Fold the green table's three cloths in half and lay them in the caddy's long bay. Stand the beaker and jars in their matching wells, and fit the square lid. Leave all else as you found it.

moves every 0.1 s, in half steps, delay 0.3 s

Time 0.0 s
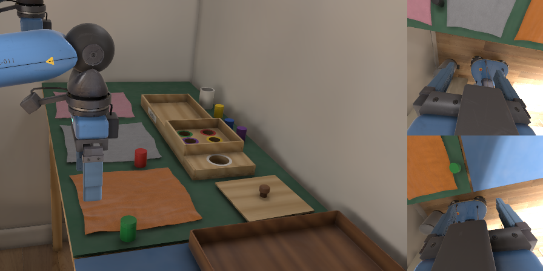C523 R460602423500600500533500406094e385547394 L400589534500600500533500406094e335553495

hold
E510503
E535512
E568523
E596532
E608536
E599533
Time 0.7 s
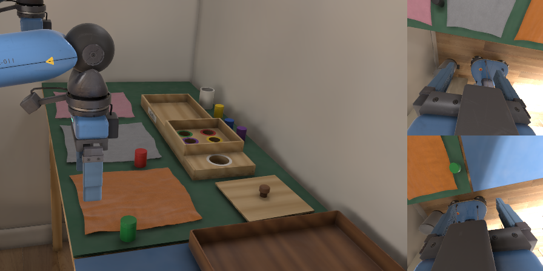C523 R460602423500600500533500406094e385547394 L400589534500600500533500406094e335553495

E572524
hold
hold
hold
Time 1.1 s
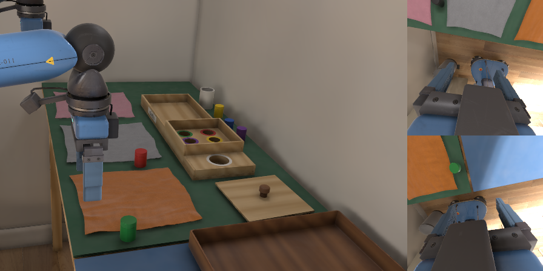C523 R460602423500600500533500406094e385547394 L401589534500600500533500406094e335553495

hold
hold
hold
hold
E492498
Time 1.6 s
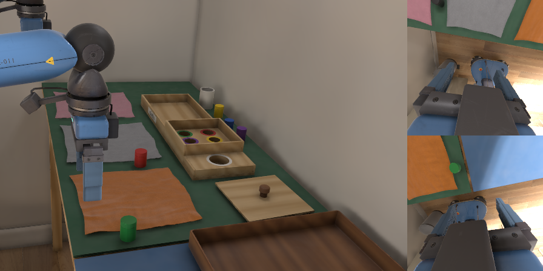C523 R460602423500600500533500406094e385547394 L401589534500600500533500406094e335553495

E468490
E435478
E407468
E393464
E399466
E424475
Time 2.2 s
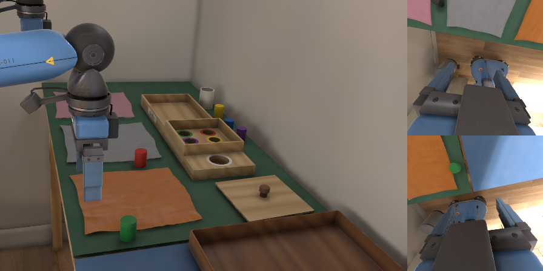C523 R460602423500600500533500406094e385547394 L401589534500600500533500406094e335553495

hold
hold
hold
hold
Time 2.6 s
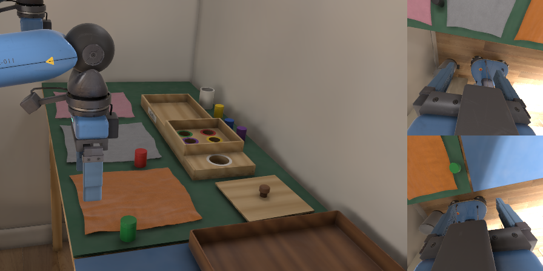C523 R460602423500600500533500406094e385547394 L401589534500600500533500406094e335553495

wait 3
B501500500
B504500500
R500500500 L500500500 B510500500
B515500500
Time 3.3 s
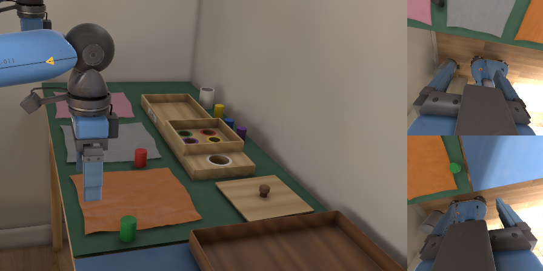C523 R460602423500600500533500406094e386547394 L401589534500600500533500406094e335553495

B520500500
B524500500
B528500499
B530500499
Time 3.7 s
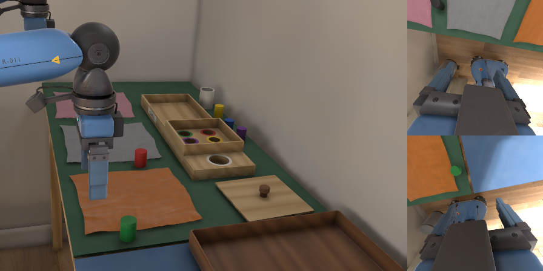C523 R463602424500600500533500406094e389547395 L403588535500600500533500406094e338553496

B532500500
B533500500
B532500499
B531500499
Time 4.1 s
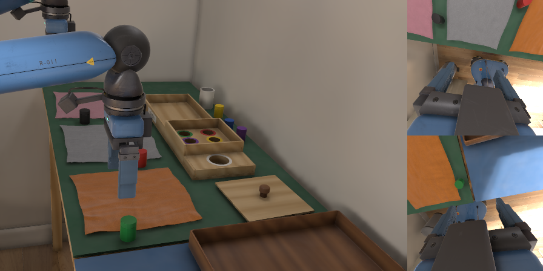C523 R475603428500600500533500406094e400547399 L416589539500600500533500406094e350553500

B530500500
B527500500
B524500500
B520500500
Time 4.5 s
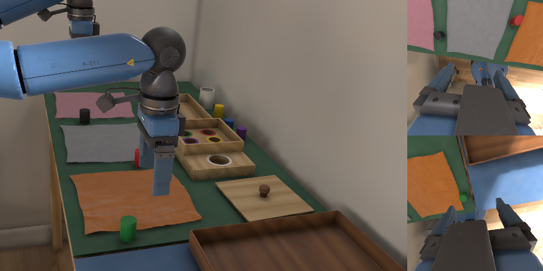C523 R490603433500600500533500406094e417547405 L431589544500600500533500406094e366553506

B515500500
B509500500
B504500500
hold
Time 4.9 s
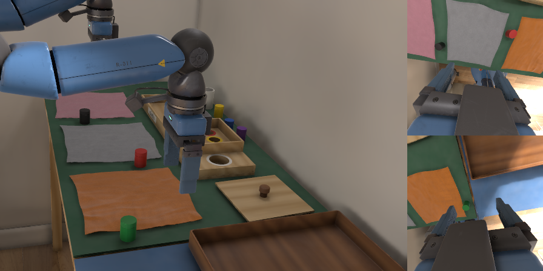C523 R499603436500600500533500406094e424547408 L440589547500600500533500406094e374553509

B501500500
B502500500
B503500500
B504500500
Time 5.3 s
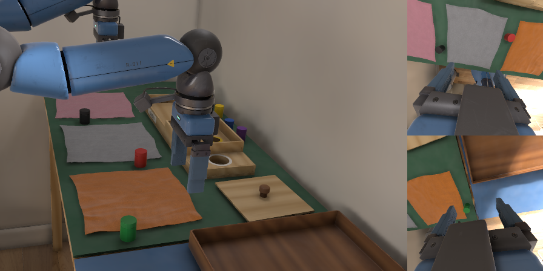C523 R501603437500600500533500406094e427547408 L442589548500600500533500406094e376553510

B506500500
B506500500
B506500499
B507500499
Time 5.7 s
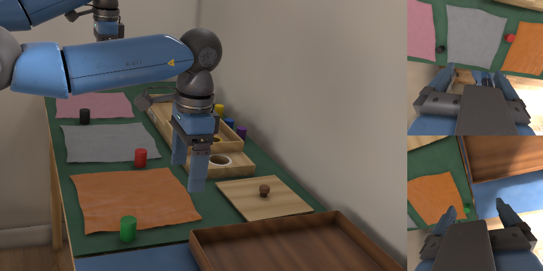C523 R502602437500600500533500406094e428547409 L443589549500600500533500406094e377553510

B508500500
B508500500
B508500500
B509500500
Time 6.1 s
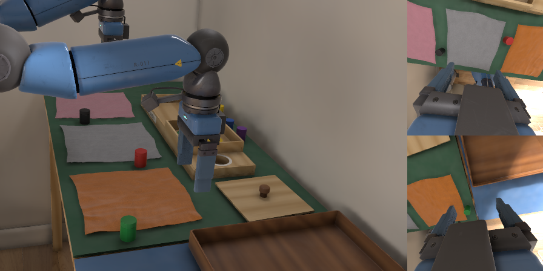C523 R505602438500600500533500405094e431547410 L446589549500600500533500405094e381553511

B510500500
B510500500
B510500500
B511500500
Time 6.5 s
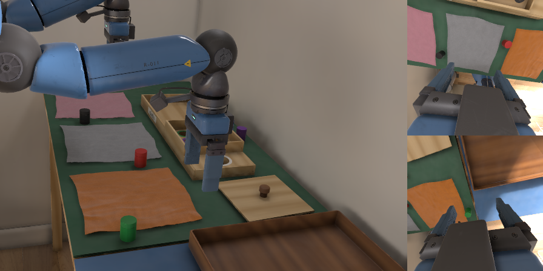C523 R509603439500600500533500406094e435547411 L450589551500600500533500406094e385553513

B511500500
B511500500
B510500500
B510500500
